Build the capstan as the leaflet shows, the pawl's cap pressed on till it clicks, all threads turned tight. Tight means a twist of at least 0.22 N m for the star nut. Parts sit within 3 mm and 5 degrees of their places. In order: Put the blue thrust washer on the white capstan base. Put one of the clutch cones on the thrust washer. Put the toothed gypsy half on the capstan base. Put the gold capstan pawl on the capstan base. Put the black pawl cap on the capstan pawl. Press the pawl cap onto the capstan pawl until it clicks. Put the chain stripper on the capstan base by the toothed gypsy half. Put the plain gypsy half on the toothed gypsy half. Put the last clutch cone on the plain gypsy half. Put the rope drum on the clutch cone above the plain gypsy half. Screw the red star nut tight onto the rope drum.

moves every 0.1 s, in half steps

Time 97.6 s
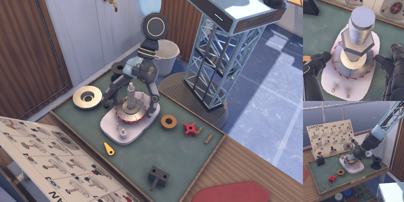C552 R489651365476579444407499538108t500433676i530594677m500564678r470598676e482504469

R510456524t500493501i500510495m500507500r500509495
R514438536t500492500i500517491m500509500r500515491
R518432541t500493500i500523486r500519487
R513452531r500517488
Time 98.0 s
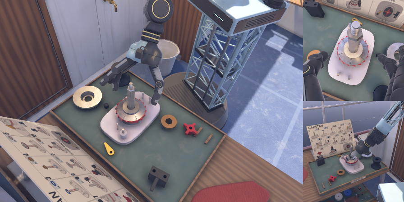C552 R492639373476579444407499538124t500425676i530614666m500573678r470614666e490492476

R507482512t500498500i500512491r500512490
Ri500508493r500507494
Rt500501500r500503497
hold
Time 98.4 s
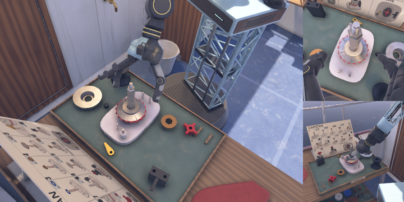C552 R492638373476579444407499538126t500424676i530621660m500573678r470620661e492490478

Rt500498500i500504496m500503500
Rt500492501m500508501r500505496
Rt500490501m500514500
Rt500486499m500513499
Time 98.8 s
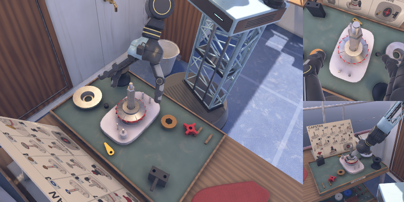C552 R492638373476579444407499538146t500416677i530621660m500585679r470624657e492490478

Ri500503497m500509499r500501499
Rt500494499
Rm500501500
Rt500499500
R498498499t500502500m500498500
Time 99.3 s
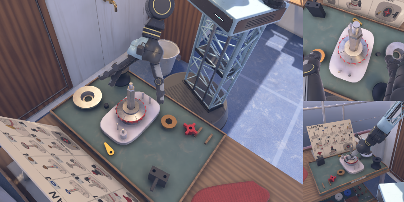C552 R492638373476579444407499538152t500408676i530621661m500591678r470625657e492490478

R493490493t500506500m500495500
R487482484t500509500m500492500
R483472476t500510500m500490500
R477468470t500510500m500490500
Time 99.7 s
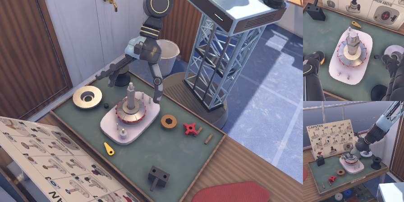C552 R490635370476579444407499538142t500417676i530620661m500582678r470625657e495487477

R474468463502502501500t500509500m500490500
R469470460t500507500m500489500
R469472457506502502500t500506500m500489500e551468450
R468476459509502501500t500506499m500489500e561468440
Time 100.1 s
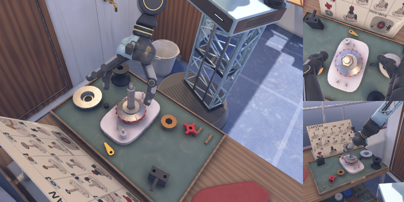C552 R484629362475580446408498539119t500426677i530620661m500568678r470625657e503481470

R474480460509502501500t500506499m500489500e559474436
R478488465509502501500t500507499m500489500e555480438
R479492471509504501500t500508500m500489500e555484438
R483498476t500509500m500488500e550490442
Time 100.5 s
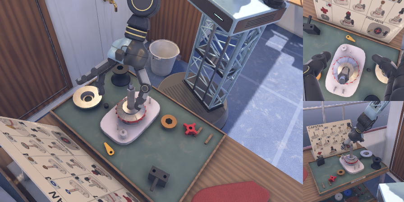C552 R479626355474583451408495540098t500434676i530620661m500555678r470625657e515477457

R489500480504502501500t500509500m500495500e540494452
R492502487503502502500t500509500m500495500
R491502489503502502500t500509500m500496499
R491504489506502502500t500509500e532500461
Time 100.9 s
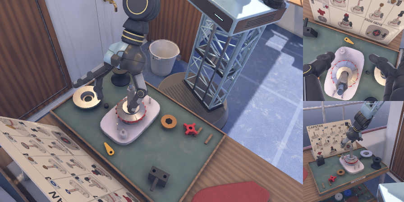C552 R476626352473584453409494541081t500443676i530620661m500547678r470625657e521476449

R490504486t500509499m500498499e533500459
R490504486504502501500t500502500i500503497m500493499r500499501e528502463
R485508480506502502500i500504496m500500499r500500499e498514474
R478520468509502501500t500502499r500500499e454534490
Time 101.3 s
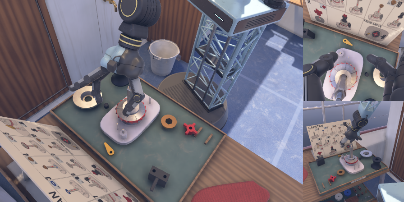C552 R474627348472586456409492542070t500449676i530620661m500542677r470624658e525477443

R473534462512504501500t500506500i500504497m500495500r500499501e432548492
R472540464513504502500t500501500i500505495m500502500r500501499e440554481
R479542466512504503500t500502500i500504496m500499500e458550469
R480544469509502504500t500500499m500504500e471548461
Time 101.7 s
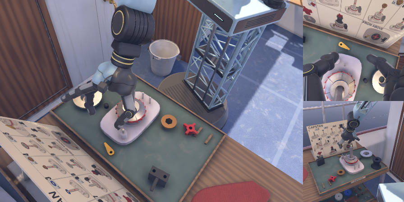C552 R469635341470589465411487543068t500452676i530623658m500543677r470624657e512488439

R479548471508502503500r500501500e478546458
R479550474e481546460
R484548477502502501500e485542465
R486542481e490536469
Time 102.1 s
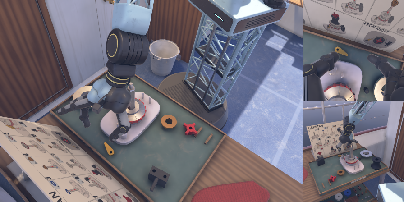C552 R465645336469590469411484543069t500452675i530624657m500545677r470625656e508497432

R488534482500500500500e494530474
R490530486e493526478
R491520492
R497510498
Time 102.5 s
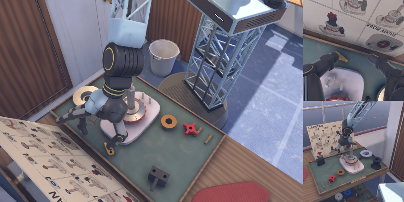C552 R463652333469590469411484543070t500452675i530624657m500545677r470625657e506503428

hold
hold
hold
R502514497
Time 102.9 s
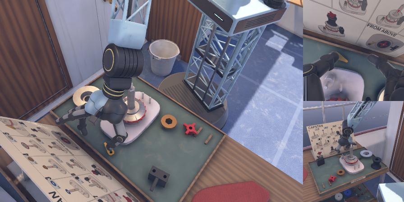C552 R463652333469590469411484543070t500452675i530624657m500545677r470625657e506503427

R502528494
R502534494
R498526499
R501516503
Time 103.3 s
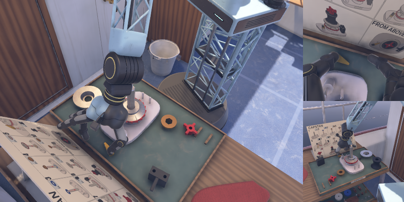C552 R463658332469590469411484543070t500452675i530624657m500545677r470625657e506507424

R502508501
R506504499
R511502498
R525500495
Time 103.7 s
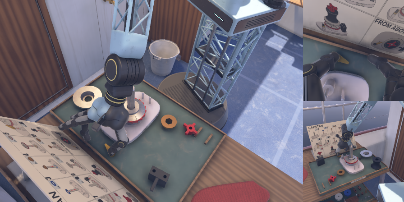C552 R464659332469590469411485543069t500453674i530624657m500545677r470625657e507507423

R536500493t500499500
R542500492
R543500493
R543500493
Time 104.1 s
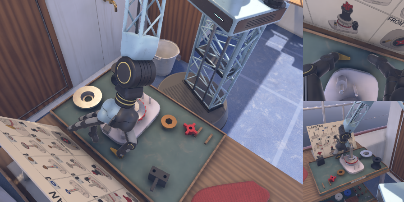C552 R472659330469590469411484543069t500453674i530624657m500545677r470625657e512505419

R544500492
R544502492
R539500493
R525500495
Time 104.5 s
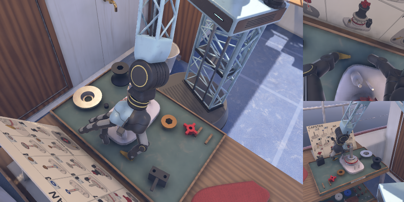C552 R481659329469590469411485544069t500453674i530624657m500545677r470625657e518503416

R509498497
R500490500e505494503
R499480502e503488509
R502472501
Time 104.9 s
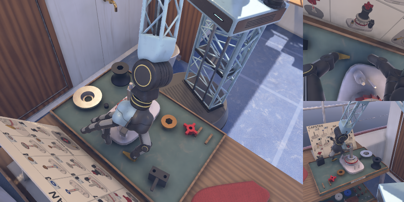C552 R482657328469590469411484543069t500452674i530624657m500545677r470625657e519502416

R500468500
R497478501
hold
hold
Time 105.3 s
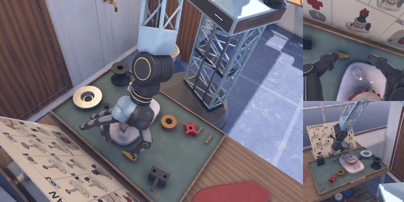C552 R482652328469590469411484543070t500452674i530624657m500545677r470625657e519499419

hold
R502468501499512497500t500502497m500498497
R502436501498524496500t500505492m500495492
R501418498496532495500t500508487m500492487
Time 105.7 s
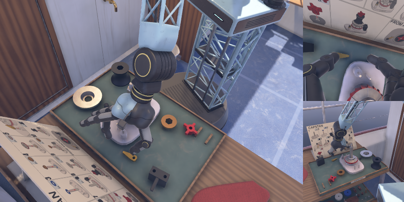C552 R482647328468590471415486551064t500455672i530624657m500542673r470625657e519496422

R500420500497536493500t500510486m500491487
R499428497497538493500t500510490m500491491
R501430498497540493500m500490496e523472513
R501436498497540493500t500504498m500491499
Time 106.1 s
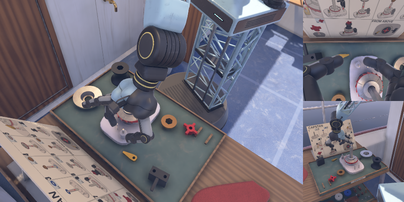C552 R482631329465591477431491572040t500467658i530624657m500531660r470625657e522490427

R502440497497540493500t500503500m500495500
R502444497496540495500t500503501m500497500
R506444495496538495500t500505502
R510446492497538493500t500505501i500500501m500497499r500499501
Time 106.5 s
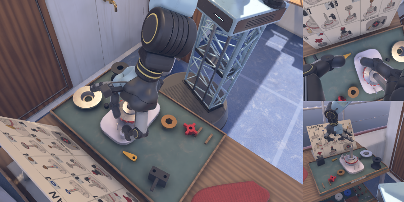C552 R483619328463592485454496589031t500471657i530624657m500525660r470625657e527486428

R512450493497540493500t500500501i500501500m500499500r500499500
R518460491498540492500t500499500m500499500r500499500
R527474485498538492500t500502499i500497503m500495498r500498502
R529502483498538492500t500501500i500499500m500501500r500502499
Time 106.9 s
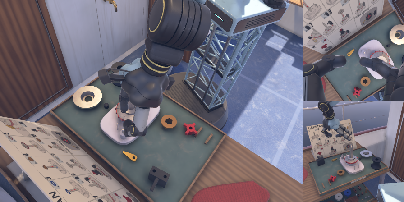C552 R487611326466594493480500598027t500472658i530624658m500523660r470624658e530485427

R522526486500540493500t500502500i500501499m500501501
R516542491500538490500i500503497e504532459
R510548492498538489500i500505496e498534464
R505548496498538489500
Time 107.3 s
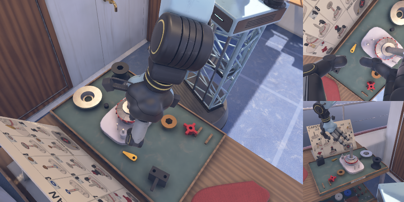C552 R491618324471596501508501600027t500474658i530623659m500524660r470624657e530491419

R501548498498538489500i500502498
R501548498496538488500
R501550498496538488500e460540487
R500552500496538488500e447544495
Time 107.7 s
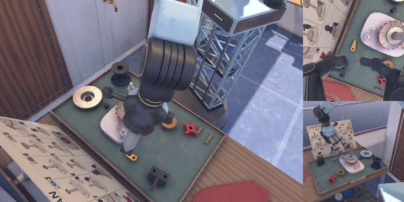C552 R492628323480598506535502594026t500474658i530625657m500524660r470624657e526498415

R494552501493538488500e443544502
R496554502492536487500e446544504
R499556502492536487500e444546508
R497564501492536487500e444548508
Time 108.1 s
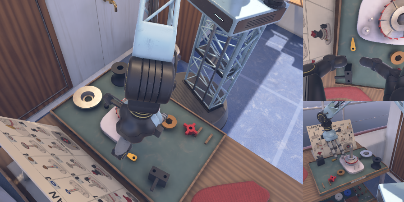C552 R492640324490599506559501581026t500474658i530625657m500524660r470624657e514508415

R496566499490536486500e442550511
R499568502491534489500e451548508
R499564502492528490500e467540502
R502542501495516494500
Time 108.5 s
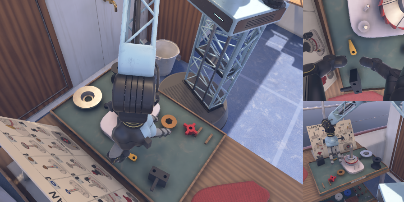C552 R491654324499600501576500565026t500474658i530625657m500524660r470624657e505517416

R500514500
hold
hold
R500502500500490500500
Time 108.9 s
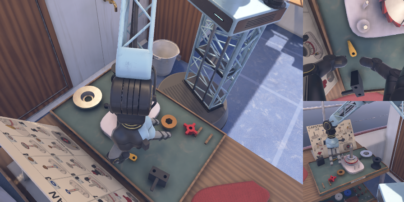C552 R491655323500600500578500563026t500474658i530625657m500524660r470624657e505518416

R500504500500480500500
R500504500500476500500
R498506499500478500500
R500518500500484500500
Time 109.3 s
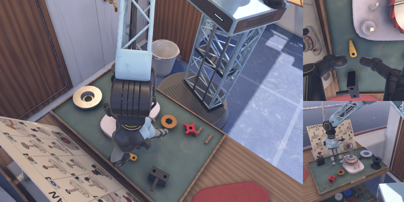C552 R491656323500600500568500573026t500474658i530625657m500524660r470624657e503520416

R500532500
R500536500
R500530500
R500522500
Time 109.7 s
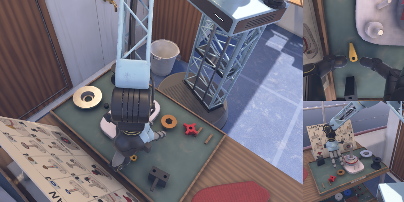C552 R491663323500600501566500576026t500474658i530625657m500524660r470624657e502524415

R502518501
R500512500
R500506500
hold
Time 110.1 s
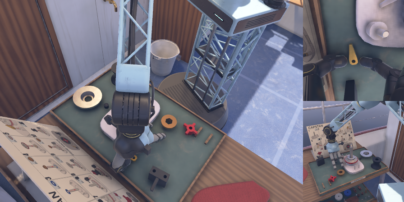C552 R491666323500600500566500575026t500474658i530625657m500524660r470624657e501526414

hold
hold
Rt500504500m500496500
Rt500505500m500495500
Rm500495500
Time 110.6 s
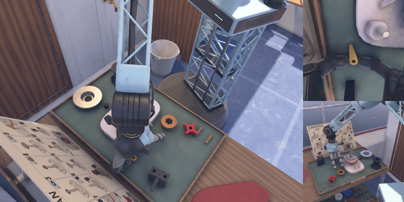C552 R491666323500600500566500575020t500477658i530625657m500520660r470624657e501526414

Rt500504500m500495500
Rt500503500m500495500
Rt500503500m500495500
Rt500500499m500499500
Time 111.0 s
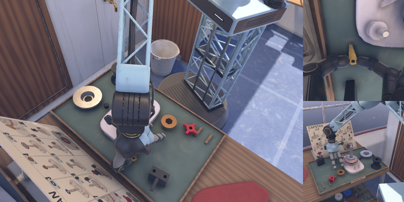C552 R491666323500600500566500575013t500480659i530625657m500516661r470624657e501526414

Rt500501498i500499501m500496497r500499500
Rt500502498i500495505m500495496r500497503
Rt500504499i500493506m500494497r500495504
Rt500504498i500493506m500493497r500496503
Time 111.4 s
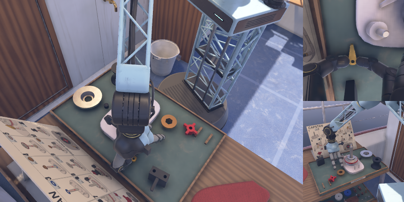C552 R491666323500600500566500575013t500479658i530618663m500516660r470619662e501526414

Rt500505498i500495504r500495504
R501498503i500497502m500492496r500492506
R499494502t500506497i500496503m500491496r500492506
R500490500i500497502m500490496r500493505
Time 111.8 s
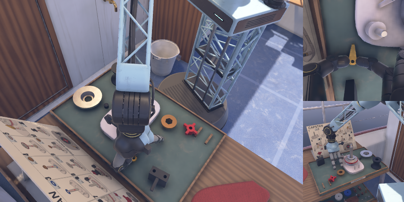C552 R491665323500600500566500575012t500479658i530611668m500515660r470611668e501526414

R500486500t500507497i500498501r500494504
R500482500i500498501m500490495r500495503
R499480502
R500480500r500496502
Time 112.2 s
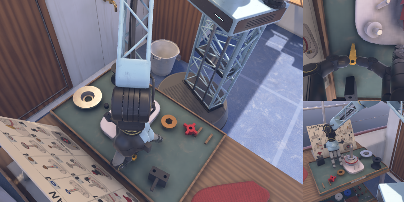C552 R491662323500600500566500575012t500480658i530604673m500515661r470605672e502524415

R500480500t500506497i500504498m500491495r500496502
R500486500t500507496m500490494r500496502
Rr500496502
Rr500496502
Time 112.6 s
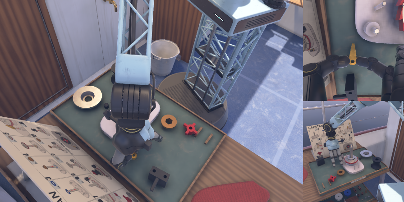C552 R491659323500600500566500575012t500480658i530607671m500515661r470600674e502522416

Ri500499500r500496502
R499494502500502500500
R497474508499510502500i500497502r500498501
R495450514499520502500i500495503r500498501
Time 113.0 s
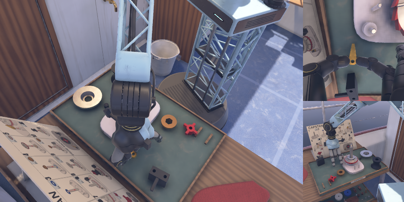C552 R491656324499600500569501572012t500480658i530606672m500515661r470597676e502521417

R494440520499528502500
R489446524500534500500i500498501
R486460527500538500500i500499500e498466530
R485468533499538502500e498468530
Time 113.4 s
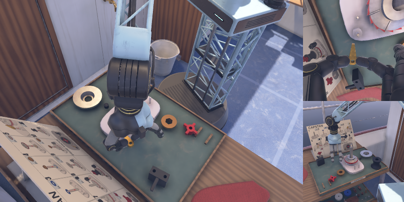C552 R489646329499600499585502553012t500480658i530601674m500515661r470596676e504511422

R482480541501538503500i500498501
R480490547502538501500i500496502
R479498549502536501500
R477500552502530501500e494478527
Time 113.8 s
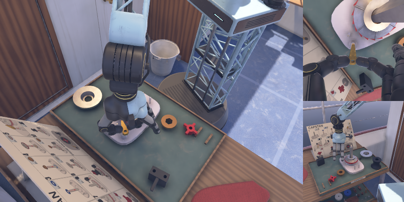C552 R484645339497600500596503529012t500480658i530598675m500515661r470596676e505505427

R485498533500518500500e491488523
R494500513500506500500e495496511
Re499500502
hold
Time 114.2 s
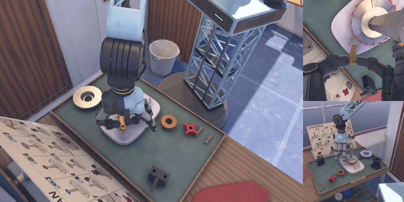C552 R483645341497600500597503524012t500480658i530598675m500515661r470596676e503503430

hold
R501508503499496502500
R501514503498494503500
R501516503496496502500
